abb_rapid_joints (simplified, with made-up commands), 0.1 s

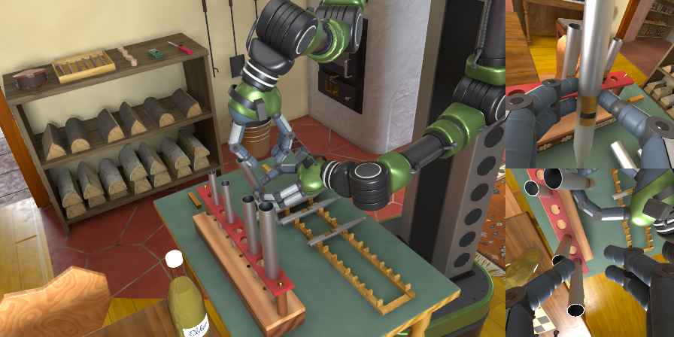R joints -47 45 69 -28 -91 -135, 560 223 333, -9 -1 -100, -99 9 8, 30, tips 0 -24 146, 12 23 147, -12 23 147. L joints 13 -11 95 84 -77 14, 541 134 192, 87 -40 -29, -37 -92 16, 17, tips 0 16 145, 12 -18 147, -12 -18 146. Torso joints 629. Base. Camera 781 863 767, -24 -79 -56, -93 35 -8
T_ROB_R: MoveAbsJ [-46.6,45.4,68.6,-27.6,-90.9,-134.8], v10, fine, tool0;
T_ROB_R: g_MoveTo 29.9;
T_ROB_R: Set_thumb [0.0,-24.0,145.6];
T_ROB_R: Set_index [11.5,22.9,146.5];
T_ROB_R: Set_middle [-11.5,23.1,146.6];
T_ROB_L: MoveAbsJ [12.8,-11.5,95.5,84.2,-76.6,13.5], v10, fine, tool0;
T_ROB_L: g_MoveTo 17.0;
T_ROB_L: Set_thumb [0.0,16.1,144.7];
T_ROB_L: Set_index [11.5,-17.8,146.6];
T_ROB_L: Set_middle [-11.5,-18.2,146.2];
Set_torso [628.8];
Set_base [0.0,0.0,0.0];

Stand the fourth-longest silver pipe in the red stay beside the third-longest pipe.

T_ROB_R: MoveAbsJ [-46.0,41.8,75.0,-31.4,-97.5,-128.2], v300, fine, tool0;
T_ROB_R: g_MoveTo 29.7;
T_ROB_R: Set_thumb [0.0,-23.9,146.0];
T_ROB_R: Set_index [11.5,23.6,146.7];
T_ROB_R: Set_middle [-11.5,23.2,146.5];
T_ROB_L: MoveAbsJ [20.1,-11.6,89.8,90.3,-80.3,-6.8], v300, fine, tool0;
T_ROB_L: g_MoveTo 2.3;
T_ROB_L: Set_thumb [0.0,1.0,138.7];
T_ROB_L: Set_index [11.5,-3.1,141.6];
T_ROB_L: Set_middle [-11.5,-6.0,141.6];
Set_base [0.1,-0.1,0.0];
